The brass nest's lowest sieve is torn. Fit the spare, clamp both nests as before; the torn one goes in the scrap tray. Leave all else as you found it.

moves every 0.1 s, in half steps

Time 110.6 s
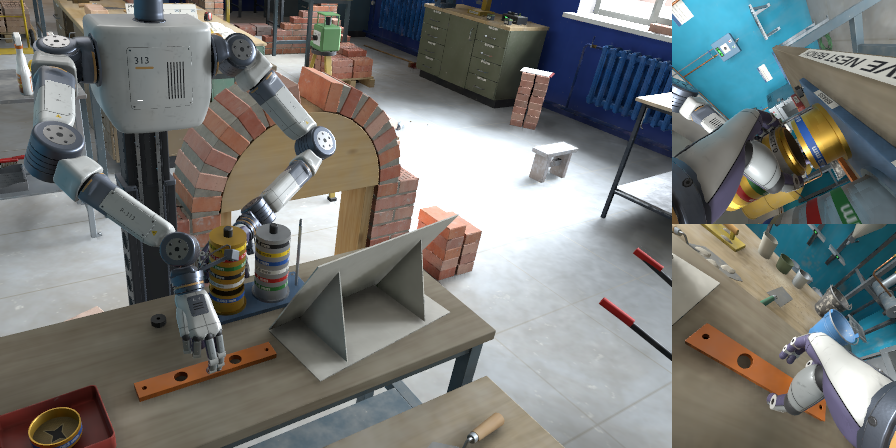C529 R453703463500600500553500415058t515511624i523583625m506584625r490540566l479539559e369618508 L453691517529519406596499529075t515497624i521407625m504407626r488408622l474408608e495654640

R503534499 L501518503491500496500
R500534500 L499514502
R500530500t500506500i500495500m500495500 L500512500
R500518500 L498510499
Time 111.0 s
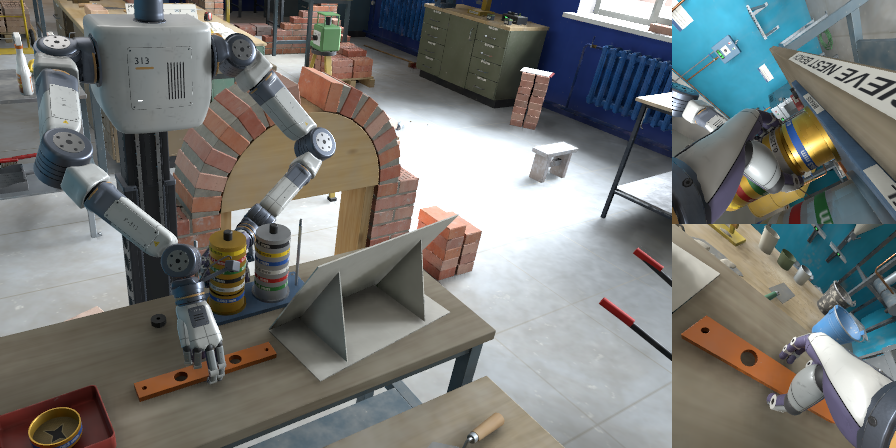C529 R453709462500600500552500415056t515512624i523582625m506583625r490540566l479539559e371623510 L453694517529515405596499529075t515497624i521407625m504407626r488408622l475408608e496653638

R500506500i500495500m500495500 L500510500
Rt500504500i500495500m500495500
R499502502t500504500i500495500m500495500 L500500500
Ri500495500m500496500
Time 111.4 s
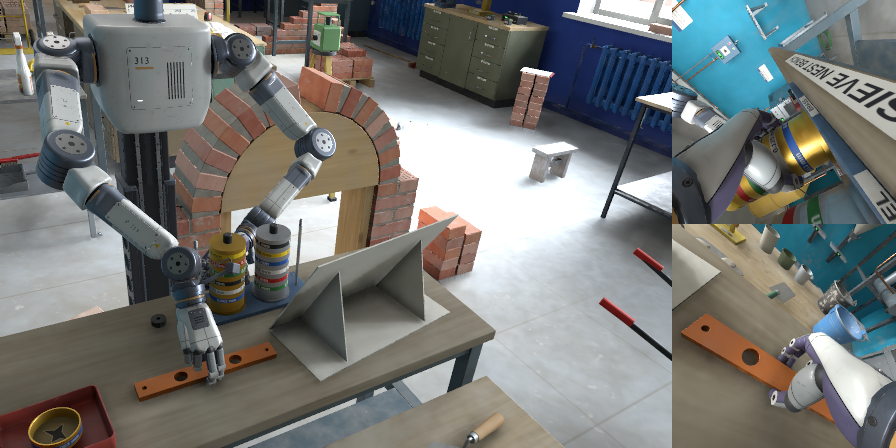C529 R454710462500600500552500415043t515518624i523575625m506576625r490540566l479539559e372623511 L453695517529515405596499529075t515497624i521407625m504407626r488408622l475408608e496653637

Rt500504500i500495500m500496500
Ri501500500m500495500
Rt500501500i500499500m501500500
Rt501512498i499494499m500495499r500500499l500500499
R500492500t502524494i498487497m500490496r500500497l500500497 L500500500t498482500i500510501m500504500r500502500
R500476500t503533490i498483496m499485495l501500497 Lt499500500i500500501m500501500r500500501
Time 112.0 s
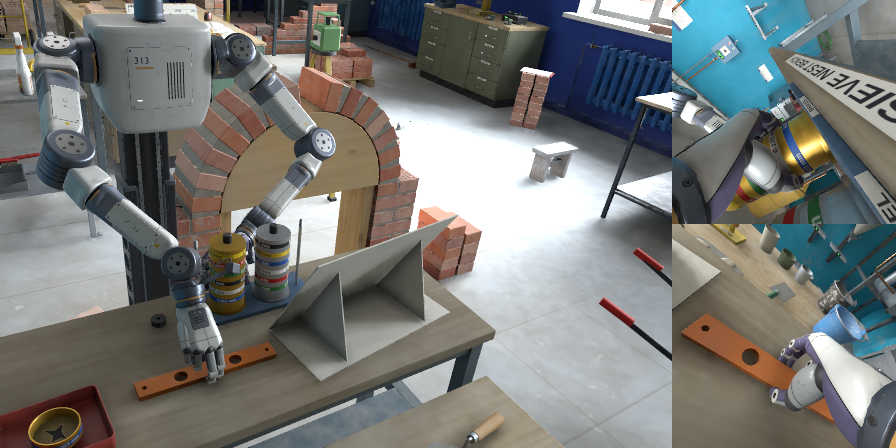C529 R453710462500600500552500415037t515521624i523573625m506573625r490540565l478540558e372623511 L453695517529515405596499529075t515497624i521407625m504407626r488408622l475408608e496653637

R500448500t503531490r500500497 Lt500502500i500498500m500498500r500498500l500498499
R501414498t503532490i499482496m499484495r500500497l501501498 Lt500503500i500496500m500496500r500496500l500496498
R500388500l500500498e469432468 L501498503t500511499i500490499m500489500r500490500l500493497
R500376500r500500497l500500498e472424469 Lt500513498i500492499m500489500r500490500l499492497
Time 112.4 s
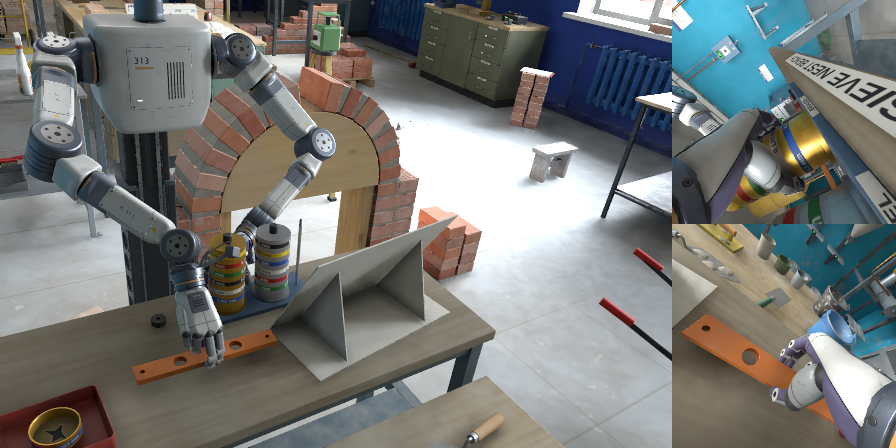C529 R453697462500600500552500415036t515521624i524572626m506572625r491540561l479540555e367616506 L453695517529515405596499529087t515504624i521401626m504402626r488403622l475406607e496653637

R499374502l500500498e470426475 Lt500508499m500495499r500494499l498491496
R502372501i498483495r499500497l500501498e474430481 L499500502t500501500l498494497
R502372501e478432485 L494500508t500498501m500501500l498497498
R500374500e481434489 L487498518
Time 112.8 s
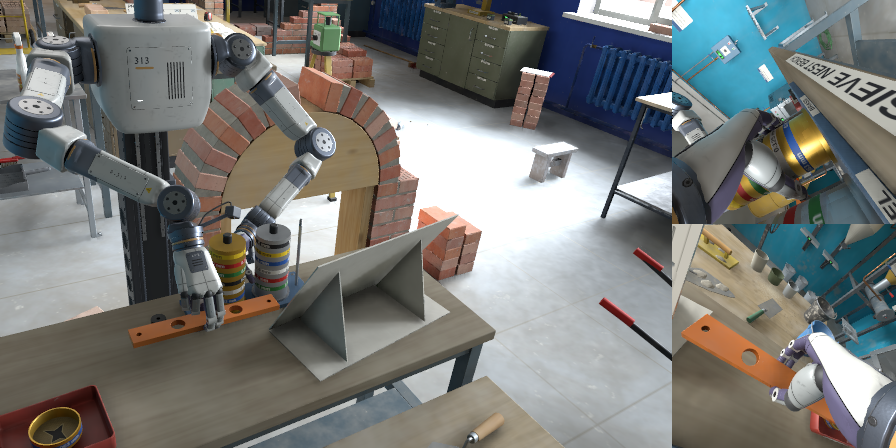C529 R453676462500600500552500415036t515521624i524572625m506572625r490540558l479540553e362602502 L453695517529515405596499529096t515511623i521397625m504397625r488397622l473398603e496653638

R502378514t503533489r500501499l500501498e482436491 L479500534
R505386536e486440496 L471500548e493508525
R512410568e494448499 L463498560e476520560
R517446594r500502499e504464502 L459494567e468526573
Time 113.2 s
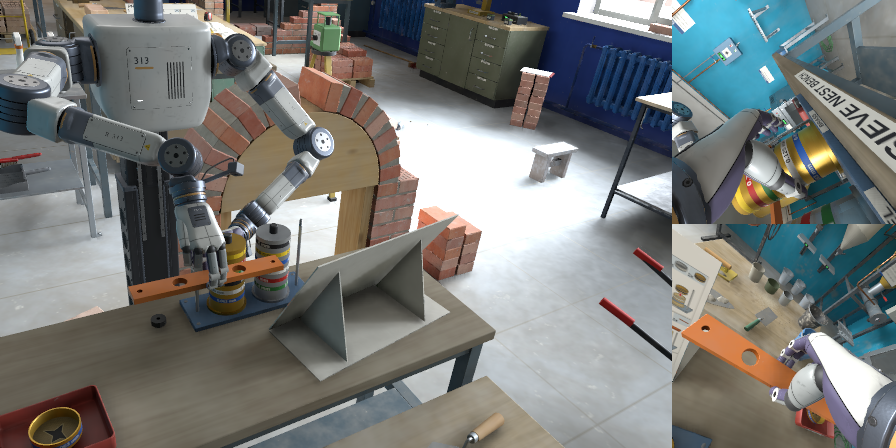C529 R454655466500600500552500415036t515521624i524572625m506572625r490541557l478542551e359591501 L448695524529515405596499529096t515510624i521397625m504397625r488397621l473401605e494655645

R521478614e514478504 L455494576e463526582
R522492621e523486507 L452490579e475512572
R523498624e531490510 L452492573e480506561
R522498621500498500500e539492512 L465492554
